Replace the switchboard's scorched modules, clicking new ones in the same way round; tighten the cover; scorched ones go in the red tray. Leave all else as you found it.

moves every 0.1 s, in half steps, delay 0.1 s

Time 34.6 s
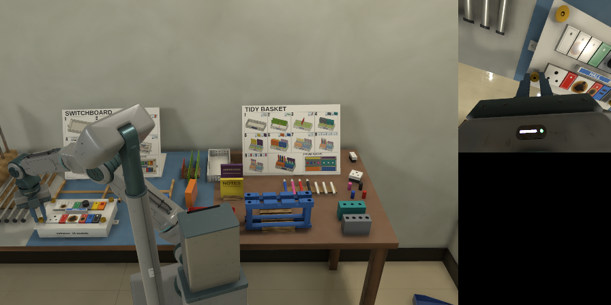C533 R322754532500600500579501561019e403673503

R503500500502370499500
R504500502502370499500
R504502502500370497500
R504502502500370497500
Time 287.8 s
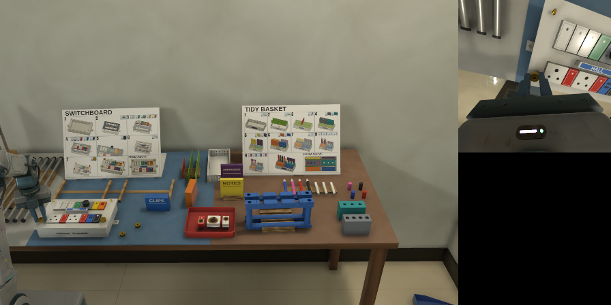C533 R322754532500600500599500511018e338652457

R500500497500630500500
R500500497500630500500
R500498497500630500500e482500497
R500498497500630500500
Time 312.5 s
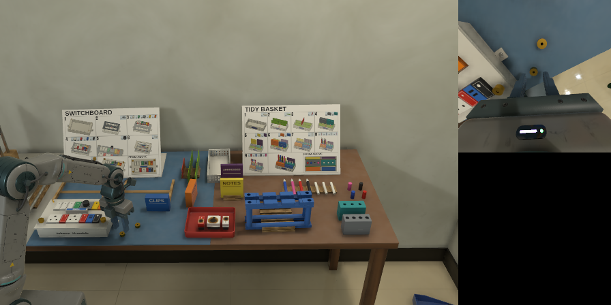C533 R395761526500600500589500455035e357655461

R500500500
hold
hold
R498512501
R497524503
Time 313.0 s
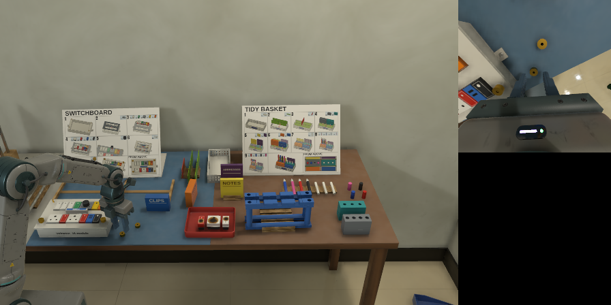C533 R395761526500600500589500455035e357655461

R497534503
R498530501
R500520500
hold
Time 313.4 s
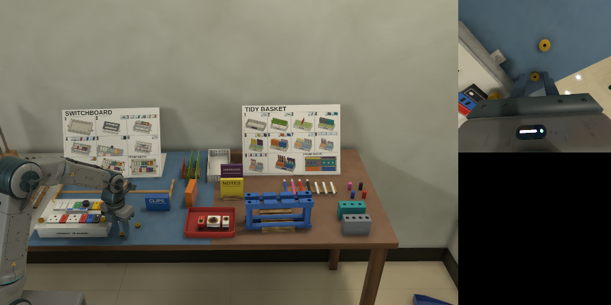C533 R395767526500600500589500455035e359657464

hold
R500500500500500500465
hold
hold
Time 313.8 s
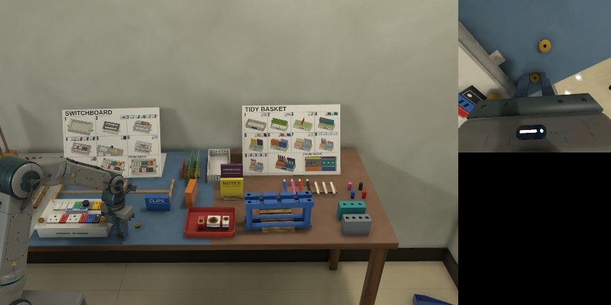C533 R395767526500600500589500455019e359657464

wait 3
R500486500
R500472500500496500500
R500454500500474500500
R500444500500446500500
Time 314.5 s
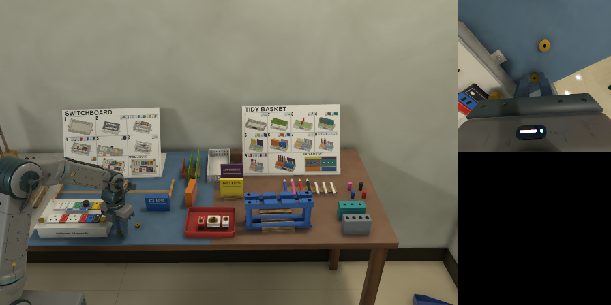C533 R395764526500600500590500457019e358655462

R498436504498416501500
R495436509498398501500
R491442520498386501500e498494488
R485450530500384500500
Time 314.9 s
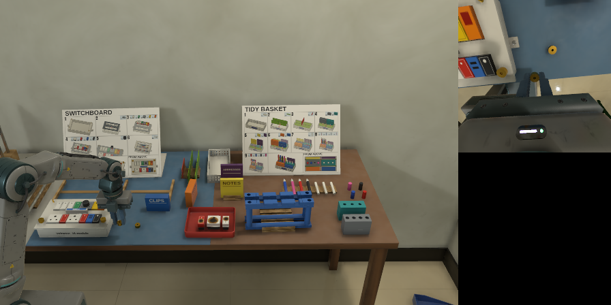C533 R394751528500600500599500515019e358653457

R480462542500384500500
R478474549500384500500
R476486556500384500500
R472494558500384500500
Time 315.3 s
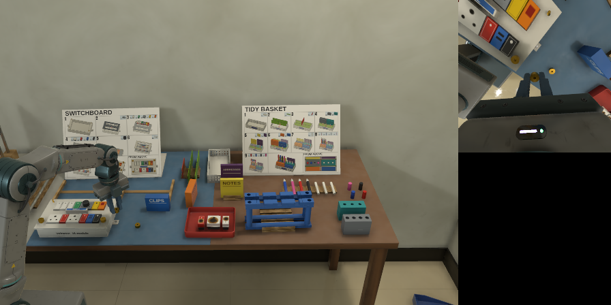C533 R390744536500600500558500582019e360655460

R472498558500384500500
R474500557500384500500
R474502557500382500500
R474506557500384500500e520528541
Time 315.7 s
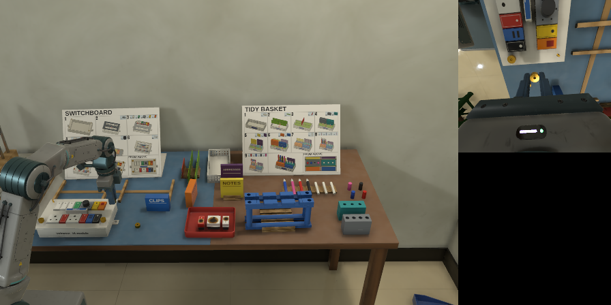C533 R385744548500600500481501598019e365660467

R474512557498390501500e517530543
R473520553498402501500
R483526537500432500500
R491526518501464502500
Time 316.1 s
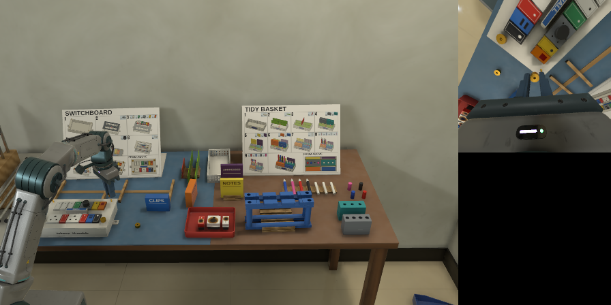C533 R380747559500600499421501561019e369666475

R498516504
hold
R500500500502500499500
hold
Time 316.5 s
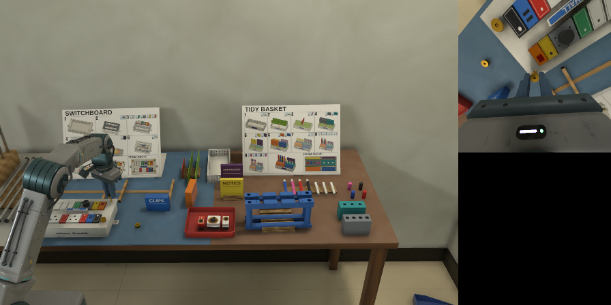C533 R379750560500600500415500553019e370666476

hold
R497504500500476500500
R497506500500456500500
R497508500500462500500
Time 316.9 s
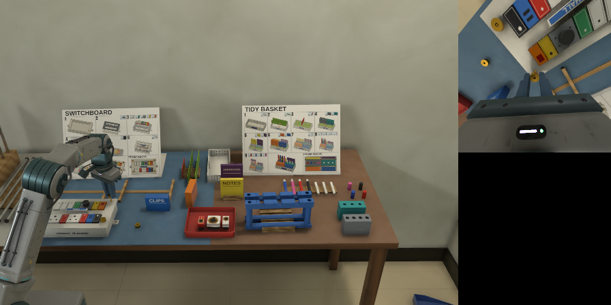C533 R379750560500600500410500544019e370667476

R500506500
R500506500
R500506500
R500508500
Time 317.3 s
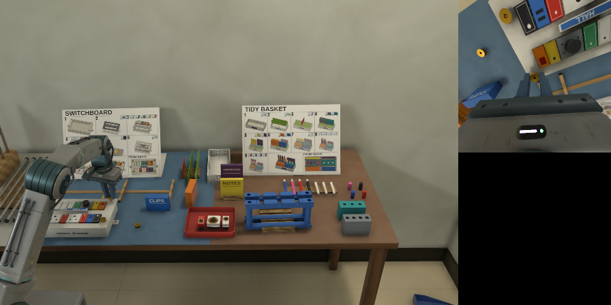C533 R379751560500600500406500534019e371667476

R500510500
R500510500
R500508500
R500504500
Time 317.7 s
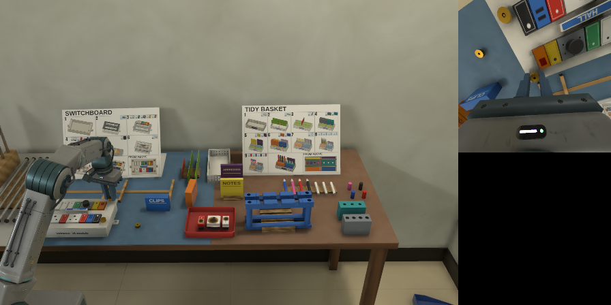C533 R379753560500600500406500534019e371667476

R500502500
hold
hold
R500502500500548500500
R500502500500598500500
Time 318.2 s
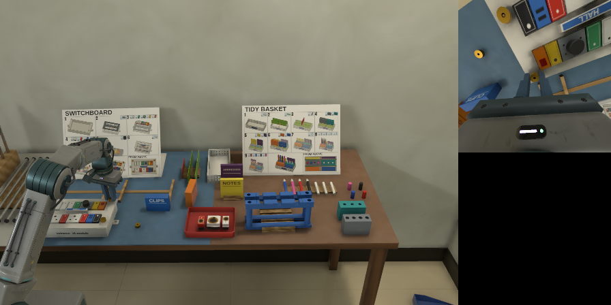C533 R379754560500600500410500543018e371667477

R500502500500628500500
R500502500500630500500e465494508
R500502500500632500500
R500502500502632499500
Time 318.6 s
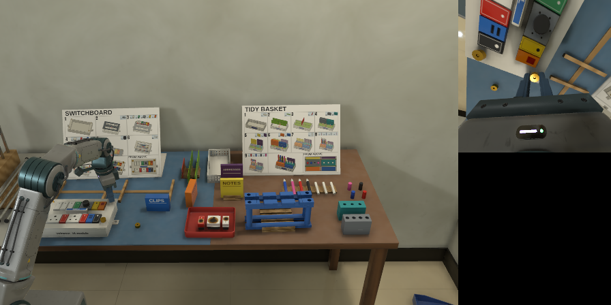C533 R379754560500600500475500597018e365666478

R500502500502632499500
R500500500502630499500
R500500500503630500500
R500500500503630500500e467498506
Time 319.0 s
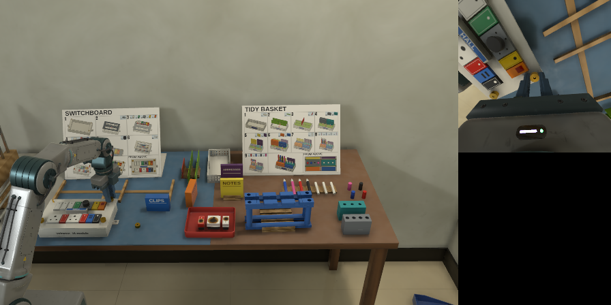C533 R379754560500600500560500580018e360666479

R499500498502630499500
R499500498502630499500
R499500498502630499500
R499500498500630500500
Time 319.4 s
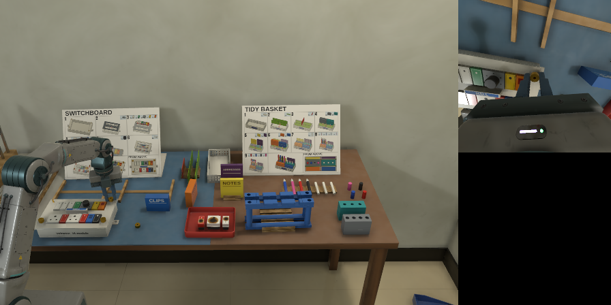C533 R379754560500600500600500502018e354666481

R499500498500630500500
R497500500500630500500e465504510
R497500500500628500500
R497500500500628500500
